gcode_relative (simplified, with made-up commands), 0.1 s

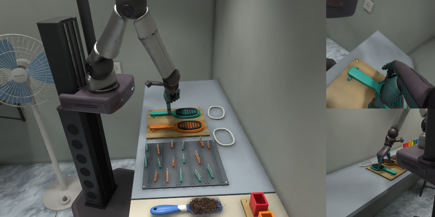R 317 148 51, 0 0 -100, -26 97 0, 72, tips 15 -12 123, 15 106 124, 6 44 79, -10 40 66, -21 39 59. Base. Camera 604 -876 647, -26 83 -49, 96 27 -6

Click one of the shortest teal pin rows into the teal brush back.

G91 G1 X0.0 Y0.0 Z0.0 A0.0 B0.0 C0.0 S72.0
